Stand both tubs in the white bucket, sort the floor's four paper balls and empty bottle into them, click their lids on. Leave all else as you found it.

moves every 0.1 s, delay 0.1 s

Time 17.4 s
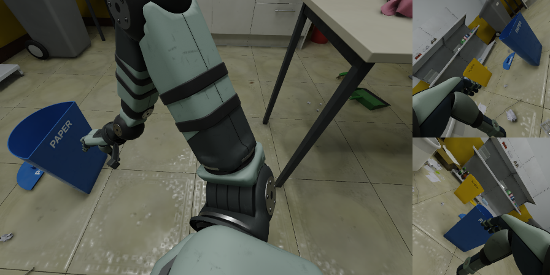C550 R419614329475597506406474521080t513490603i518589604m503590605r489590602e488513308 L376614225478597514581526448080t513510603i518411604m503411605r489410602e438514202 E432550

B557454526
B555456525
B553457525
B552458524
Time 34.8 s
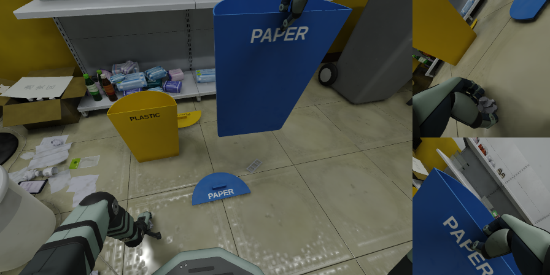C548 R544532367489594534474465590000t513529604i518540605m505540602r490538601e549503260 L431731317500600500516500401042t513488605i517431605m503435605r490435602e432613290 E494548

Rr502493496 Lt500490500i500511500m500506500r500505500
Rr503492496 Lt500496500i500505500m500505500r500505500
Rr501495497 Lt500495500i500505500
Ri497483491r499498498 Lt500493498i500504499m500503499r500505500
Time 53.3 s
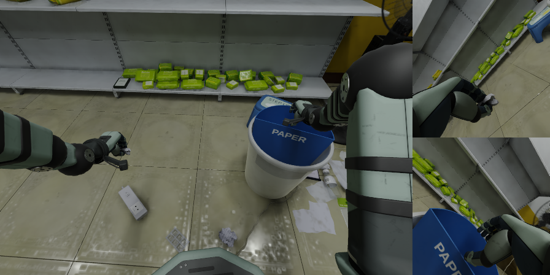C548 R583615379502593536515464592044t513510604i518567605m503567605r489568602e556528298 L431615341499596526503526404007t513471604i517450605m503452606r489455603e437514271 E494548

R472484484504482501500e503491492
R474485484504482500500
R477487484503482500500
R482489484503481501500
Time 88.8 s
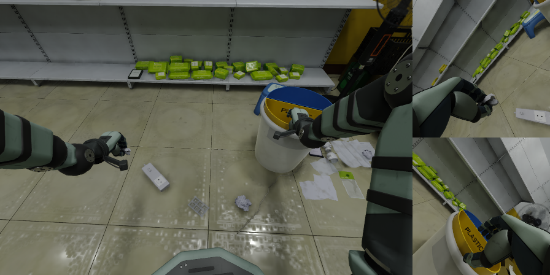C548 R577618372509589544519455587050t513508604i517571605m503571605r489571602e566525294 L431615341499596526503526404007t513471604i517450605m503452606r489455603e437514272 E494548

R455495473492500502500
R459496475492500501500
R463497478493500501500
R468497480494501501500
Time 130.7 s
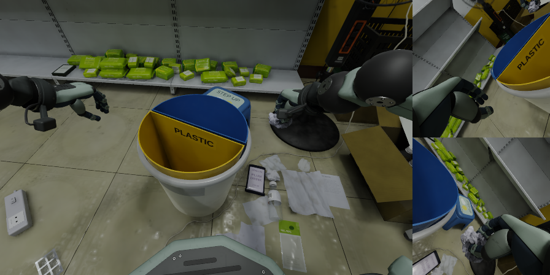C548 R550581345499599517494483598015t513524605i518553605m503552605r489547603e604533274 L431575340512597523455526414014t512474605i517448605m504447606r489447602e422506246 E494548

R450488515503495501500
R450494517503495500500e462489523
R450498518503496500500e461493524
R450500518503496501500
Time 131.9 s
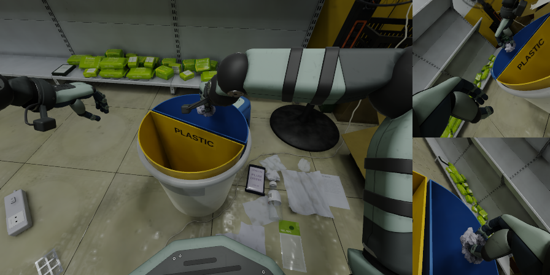C548 R500589363495597525480474595015t513524605i518553605m503552605r489547603e564528297 L431575340512597523455526414014t512474605i517448605m504447606r489447602e422506246 E494548

R501512499
hold
hold
R501500500
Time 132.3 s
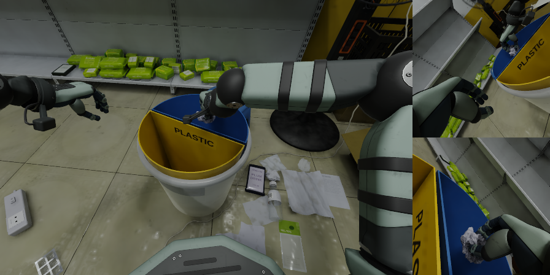C548 R500595363495597525480474594015t513524605i518553605m503552605r489547603e564531299 L431574340512597523455526414014t512474605i517448605m504447606r489447602e422506246 E494548

hold
hold
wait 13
Rt500499500i500501500m500502500r500502500
R501500501t499488502i500513503m500514502r500513502
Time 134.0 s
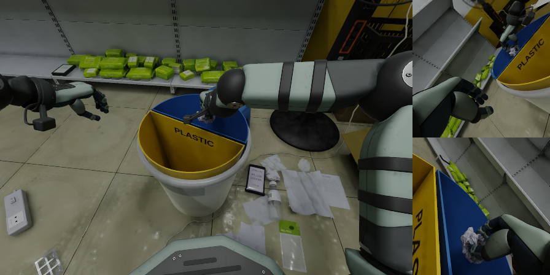C548 R500595363495597525480474594015t513524605i518553605m503552605r489547603e564531299 L431574340512597523455526414014t512474605i517448605m504447606r489447602e422506246 E494548

Rt499473501i500527502m500527502r500532502
Rt500471498i500529499m500529500r500534500
Rt500479497i500521497r501525498
Rm500512497r500513497
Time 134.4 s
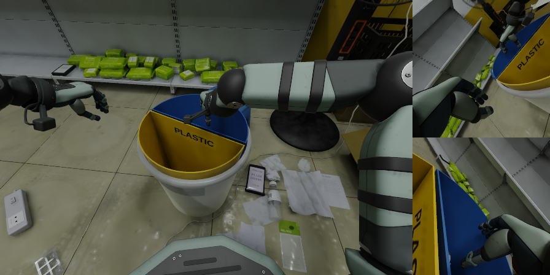C548 R500596363495597525480474594070t512497605i518581607m503579607r489578605e564532299 L431574340512597523455526414014t512474605i517448605m504447606r489447602e422506246 E494548

Rt500496499m500506499r500507498
hold
Rm500501500
hold
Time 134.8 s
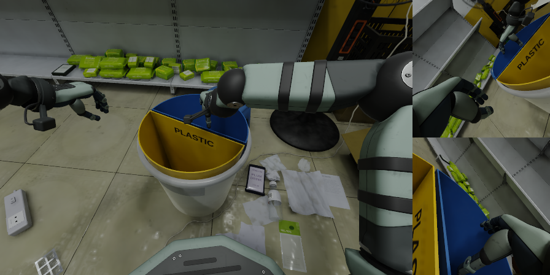C548 R500596363495597525480474594080t512491604i518585606m503588606r489588602e564532299 L431574340512597523455526414014t512474605i517448605m504447606r489447602e422506246 E494548

hold
hold
hold
hold
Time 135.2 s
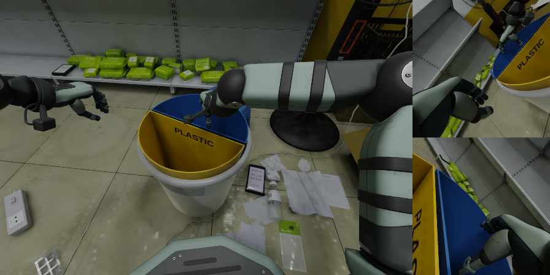C548 R500596363495597525480474594080t512491604i518585605m503587605r489588602e564532299 L431574340512597523455526414014t512474605i517448605m504447606r489447602e422506246 E494548

hold
hold
hold
R500497499
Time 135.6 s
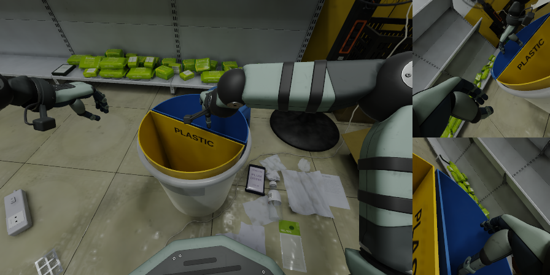C548 R500596363495597525480474594080t512491604i518585605m503587605r489588602e564532299 L431574340512597523455526414014t512474605i517448605m504447606r489447602e422506246 E494548

R500488499
R500476499
R500464499500499500500
R500458499499497500500
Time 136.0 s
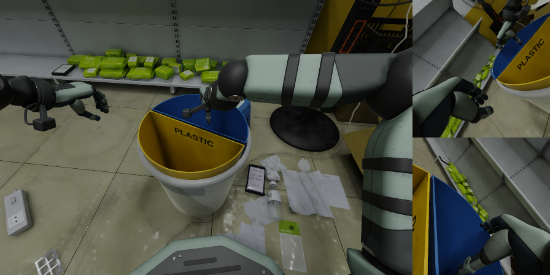C548 R500589363495597525480474594080t512491604i518585605m503587605r489588602e564529298 L431574340512597523455526414014t512474605i517448605m504447606r489447602e422506246 E494548

R499467499498491499500
R497482498498485499500
R496493497497482499500
R497496497496482498500
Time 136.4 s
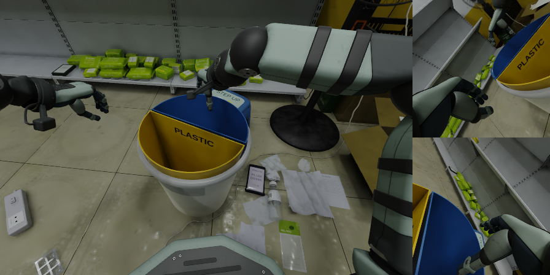C548 R499577362492597522465477591080t512491604i518585605m503587605r489588602e568525294 L431574340512597523455526414014t512474605i517448605m504447606r489447602e422506246 E494548

R498498497496482498500
R499499496497482498500e511509504
R502499495497482498500
R505498494497482498500
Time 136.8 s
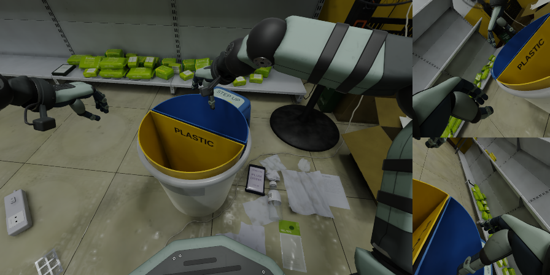C548 R498577361491599514441483579080t512491604i518585605m503587605r489588602e572528294 L431574340512597523455526414014t512474605i517448605m504447606r489447602e422506246 E494548

R509499492497482498500
R512500491497482498500
R516500489498482497500
R519499488498482497500
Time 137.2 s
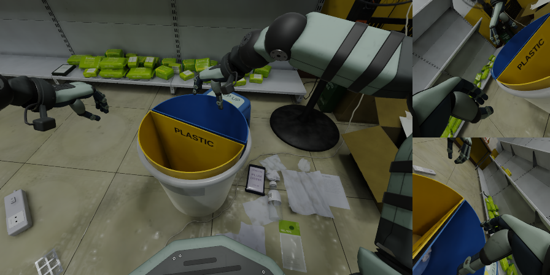C548 R502577357491599508421489561080t512491604i518585605m503587605r489588602e577530294 L431574340512597523455526414014t512474605i517448605m504447606r489447602e422506246 E494548

R522499487498482497500
R524500486498483496500
R524500486498484496500
R523500487498485497500
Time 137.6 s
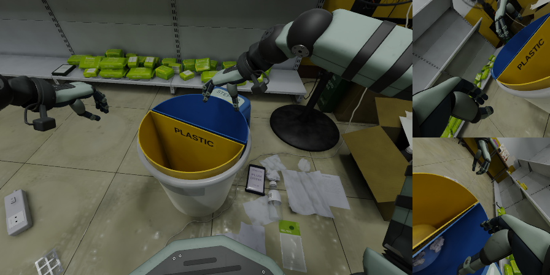C548 R512577351495600503408494538080t512491604i518585605m503587605r489588602e583530291 L431574340512597523455526414014t512474605i517448605m504447606r489447602e422506246 E494548

R520500489498487498500
R518499490498489498500
R514500492499491498500
R511500493499493498500
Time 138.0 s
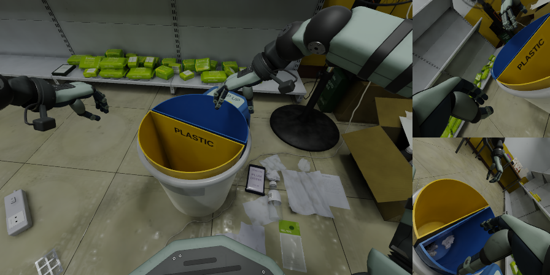C548 R520577347498600500402498520080t512491604i518585605m503587605r489588602e587530288 L431574340512597523455526414014t512474605i517448605m504447606r489447602e422506246 E494548

R506500496499495499500
hold
hold
hold
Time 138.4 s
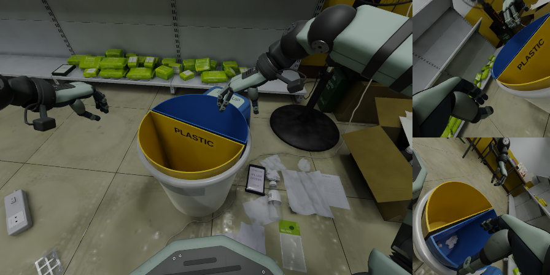C548 R522577345499600499401499515080t512491604i518585605m503587605r489588602e587529287 L431574340512597523455526414014t512474605i517448605m504447606r489447602e422506246 E494548

hold
R501500499
hold
R501500500
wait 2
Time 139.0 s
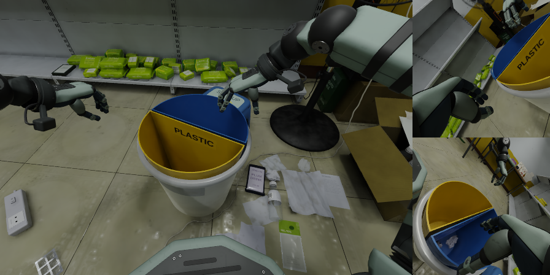C548 R523578346499600499401499515080t512491604i518585605m503587605r489588602e587529287 L431574340512597523455526414014t512474605i517448605m504447606r489447602e422506246 E494548

hold
B498497499
B494488498
B487475495
B481462493
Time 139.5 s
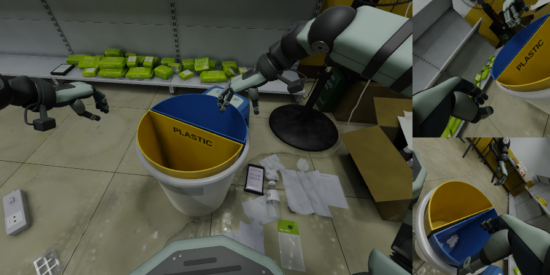C548 R523578345500600499401500515080t512491604i518585605m503587605r489588602e588529287 L431575340512597523455526414014t512474605i517448605m504447606r489447602e422506246 E494548

B476453491
B473448490
B472447489
B474451490
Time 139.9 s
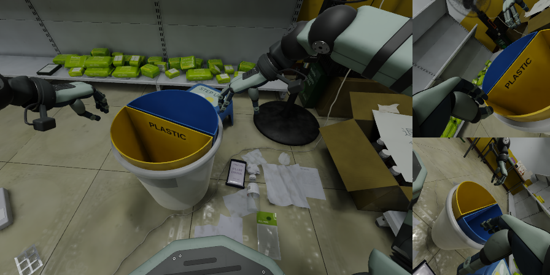C548 R523578345499600499401500515080t512491604i518585605m503587605r489588602e588529287 L431574340512597523455526414014t512474605i517448605m504447606r489447602e422506246 E494548

B478456492
B483465494
B489477495
B495491498
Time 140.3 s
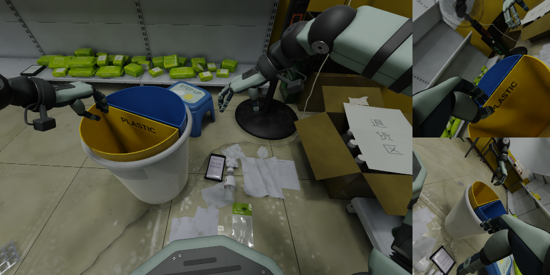C547 R522578346499600499401499515080t512491604i518585605m503587605r489588602e587529288 L431574340512597523455526414014t512474605i517448605m504447606r489447602e421506246 E494548

hold
hold
hold
hold
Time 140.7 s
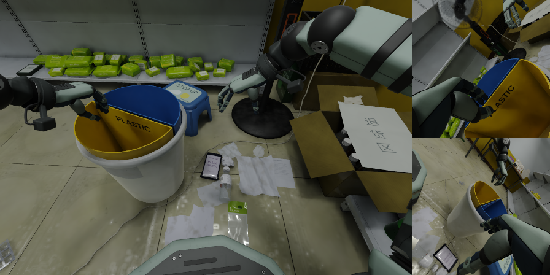C548 R523578346499600499401500515080t512491604i518585605m503587605r489588602e587529287 L431575340512597523455526414014t512474605i517448605m504447606r489447602e422506246 E494548

hold
hold
R500515499 L497498506501506500500
R500531499 L494498512501512499500
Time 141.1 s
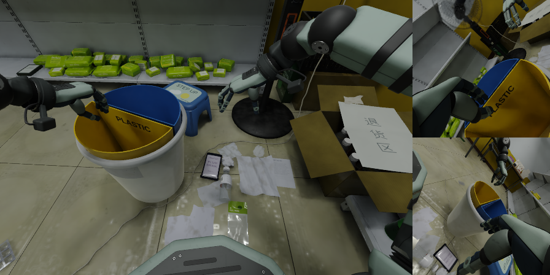C548 R522578346499600500401499515080t512491604i518585605m503587605r489588602e587529288 L431574340512597523454526415014t512474605i517448605m504447606r489447602e422506246 E494548

R500544500 L496499514501516499500
R499548500 L503499511502518499500
R500552499 L516501504502519498500
R500553499 L529503497501519498500
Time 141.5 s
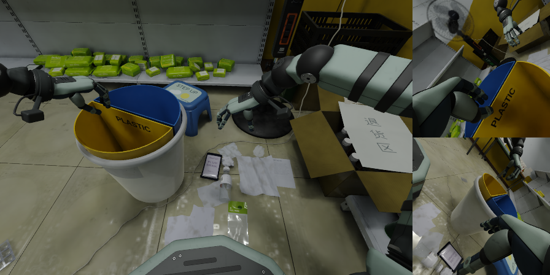C548 R522597346499600499401500515080t512491604i518585605m503587605r489588602e590536291 L431574345519596521436528429014t512474605i517448605m504447606r489447602e414512254 E494548

R500552499501500500500e503525513 L540504489501517498500
R500552499e501525513 L548506484501515498500
R500551499e499525513 L551507480500515498500
R500552499e497526513 L552507480500514499500
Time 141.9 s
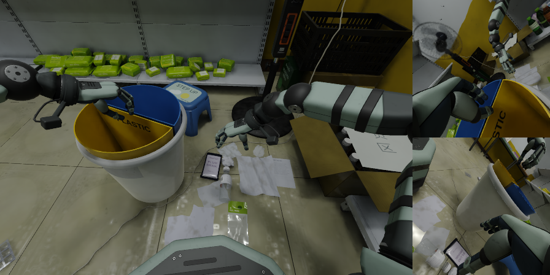C548 R522620345500600500401500515080t512491604i518585605m503587605r489588602e592546296 L449577340526595516421531447014t512474605i517448605m504447606r489447602e415514258 E494548

R500552500e495527513 L551507480500514499500
R500552500e493527513 L551506480501514498500
R500550500e493528512 L550506480500513498500
R500551499e492530511 L551507479500513498500
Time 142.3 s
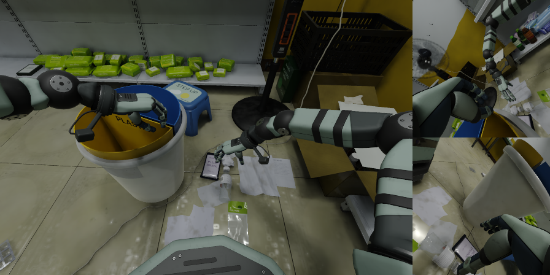C548 R522643345500600499401500515080t513491604i518585605m503587605r489588602e590557301 L472580331531595511412533465014t512474605i517448605m504447606r489447602e422512261 E494548

R500547499e492528509 L551507480500514498500
R500543499501500499500e491527508 L551507480501514498500
R500537500 L551507480501514499500
R500532500 L551507480500513499500
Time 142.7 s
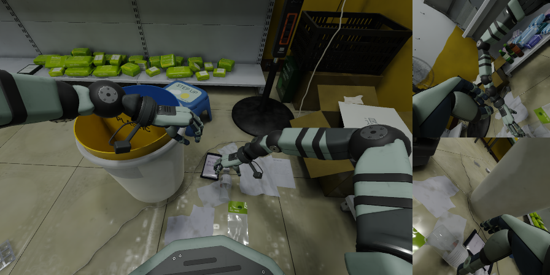C548 R522663345500600500401500515080t513491604i518585605m503587605r489588602e586569305 L494583323534594505408534483014t512474605i517448605m504447606r489447602e430512266 E494548

R500527500 L551507480500513498500
R500521499 L551507480501514498500
R500511500 L549510481501514498500
R500503500 L548514480500514498500
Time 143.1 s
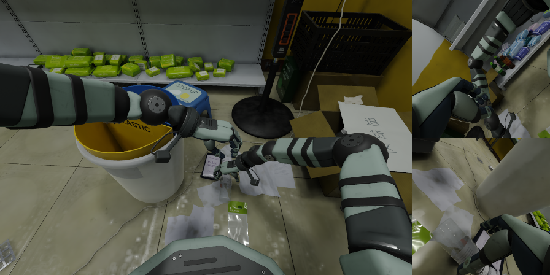C548 R522674345500600500401500515080t513491604i518585605m503587605r489588602e583577307 L516587314536593498407536503014t512474605i517448605m504447606r489447602e442514272 E494548

L546521479500514498500
L541527480500514498500
R500499500 L533537481500513498500
L523544484500511498500e520533524
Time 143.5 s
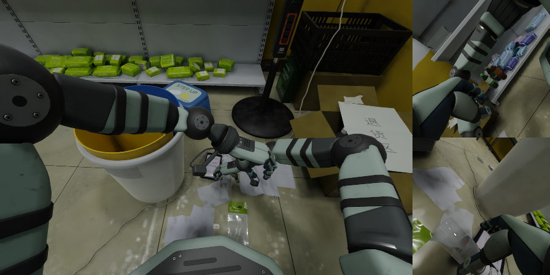C548 R522674345500600500401500515080t513491604i518585605m503587605r489588602e583578307 L535597305537592490410538522014t512474605i517448605m504447606r489447602e455522281 E494548

L514550486500510498500e507538527
L505551488501508499500e499540527
L497553490501506499500e495541525
L492553492500505499500e497542521
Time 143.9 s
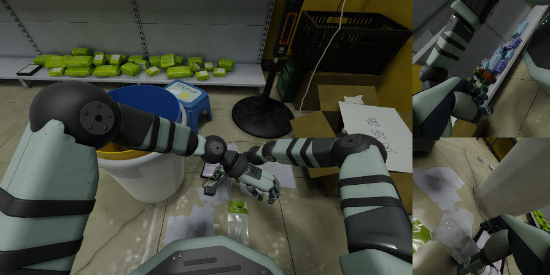C548 R522674345500600500401500515080t513491604i518585605m503587605r489588602e583577307 L540619299537592485415539534014t512474605i517448605m504447606r489447602e460537292 E494548

L490554494500505499500e500544518
L489553494500504500500e497544515
L489554494500504500500e496547513
L489553494500504500500
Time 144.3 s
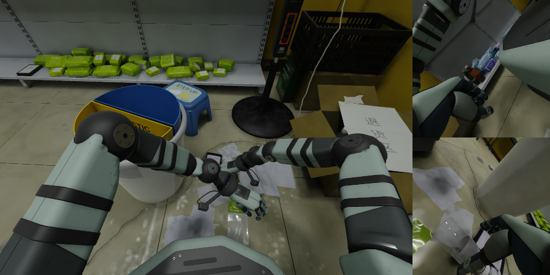C548 R522674345500600500401500515080t513491604i518585605m503587605r489588602e583577307 L536642297536591482418540540014t512474605i517448605m504447606r489447602e459555300 E494548

L490553494500504500500
L491552495500504499500
L493550497
L496547498501501500500
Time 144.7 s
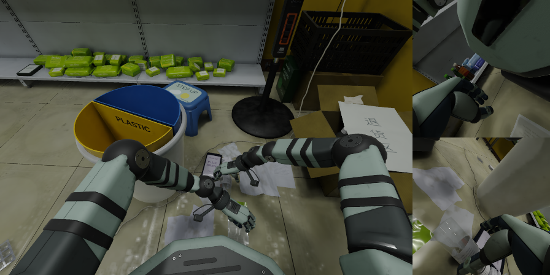C548 R522674345500600500401500515080t513491604i518585605m503587605r489588602e583578307 L532666294536591479420541544014t512474605i517448605m504447606r489447602e459576302 E494548

L498542499
L499537499
L500529500500500500500
L500523500
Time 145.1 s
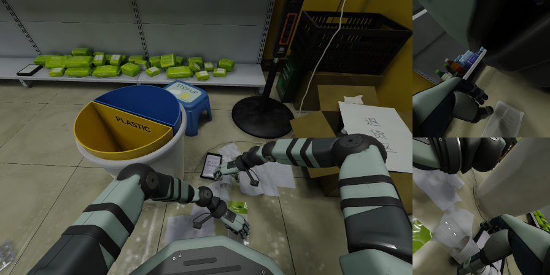C548 R522674345500600500401500515080t513491604i518585605m503587605r489588602e583578307 L531683294536591480421541545014t512474605i517448605m504447606r489447602e460594299 E494548

L500512500
L500504500
hold
hold
hold
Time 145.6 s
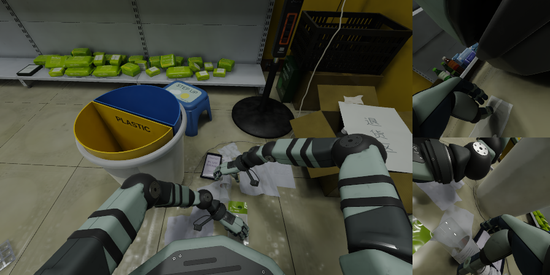C548 R522674345500600500401500515080t513491604i518585605m503587605r489588602e583578307 L531688294535591480421541545014t512474605i517448605m504447606r489447602e460601297 E494548

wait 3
L500499500
hold
hold
L501502500
L501506500
L501508499
L501506499
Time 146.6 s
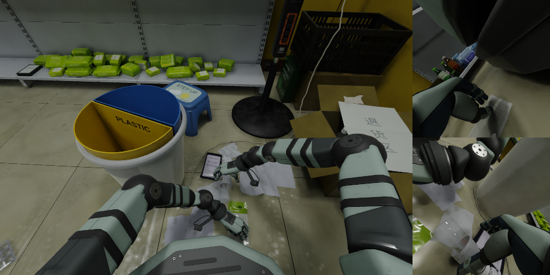C548 R522674345500600500401500515080t513491604i518585605m503587605r489588602e583578307 L531689294535591480421541545014t512474605i517448605m504447606r489447602e461602296 E494548

L501503500
L501502499
hold
L500502499
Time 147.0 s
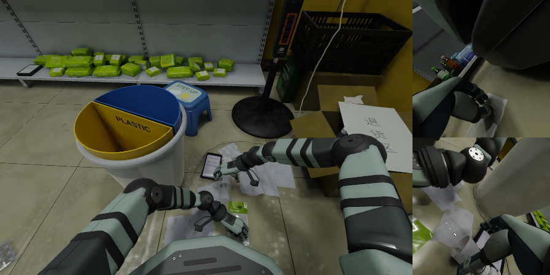C548 R522674345500600500401500515080t513491604i518585605m503587605r489588602e583578307 L532691294535591480421541545013t513473604i517448605m504447606r489447602e461604295 E494548

hold
hold
R499510499t500504501i500501500m500499500r500498500 Lt499503501
R499521498t500507501i500497500m500495500r500495500
R500525497t500510501i500493500m500492500r500492500 L501502498
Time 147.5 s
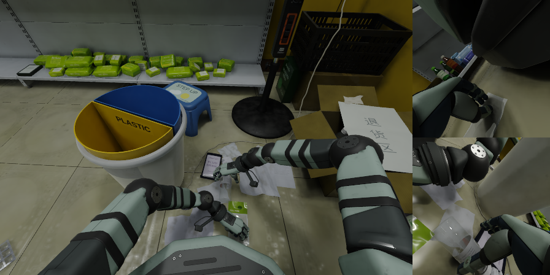C548 R522677345500600500401500515080t513493604i518586605m503587605r489587602e582579307 L531691294535591480421541545012t513472604i517448605m504447606r489447602e461604295 E494548

R500522499t500511500i500491500m500490500r500490500
R499519499t500510500i500490500m500489500r500489500 L500502498t498504501
R499516499t500509500i500490500m500489500r500489500
R500509499t500504500i500490500m500489500r500490500 L500502499
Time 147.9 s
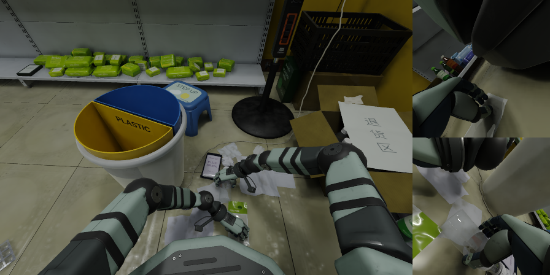C548 R521686344500600500401500515056t513506605i518574606m503575605r489575602e579586308 L532691294535591480421541545012t513473604i517448605m504447606r489447602e461604295 E494548

R500502499t500505500i500499500m500499500r500496500 Lt499505501
R501499499500500500500t501513499i500497500m500500499r500498500
Rt501522497i500494499m500499499
R500500500i500491499m500496499r500497500
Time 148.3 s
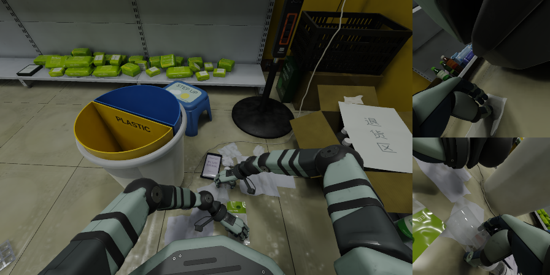C548 R522688344500600500401500515048t513510605i518571606m503571605r489570602e578588308 L532691294535591480421541545012t513473604i517448605m504447606r489447602e461604295 E494548

Rt500520496i499487498m500493499
Rm500491499r500495499 Lt498506501
R500499500m500492499
Rt500520496i500488499
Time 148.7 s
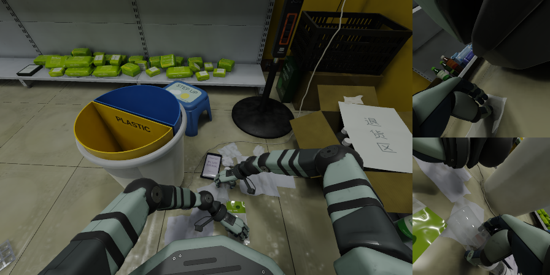C548 R522688344500600500401500515046t513511605i517570605m503569605r489569602e578588308 L532691294535591480421541545012t513473604i517448605m504447606r489447602e461604295 E494548

R500498501m501494499
R501494505 Lt498506501
R501488510
R502481513 Lt498507501
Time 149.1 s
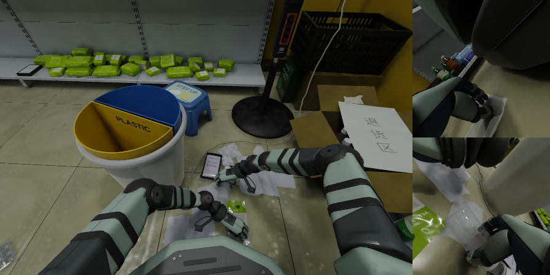C548 R522686346500600500401500515046t514511605i517569605m504569605r489568602e578587308 L532691294535591480421541545013t513473604i517448605m504447606r489447602e461604295 E494548

R502474514e503487501
R502469512e506485500
R501467509e505481501
R501470507
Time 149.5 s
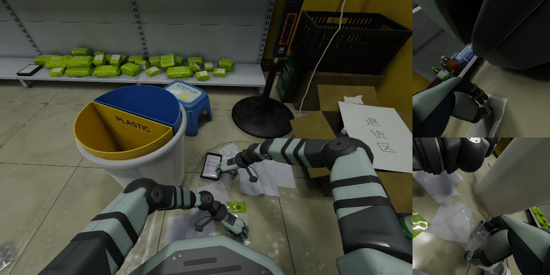C548 R523675351500600500401500515046t514511605i517569605m504569605r489568602e579581308 L532691294535591480421541545013t513473604i517448605m504447606r489447602e461604295 E494548

R501474506t499521496r501496500
R501484503
R500494501
Lt498507501
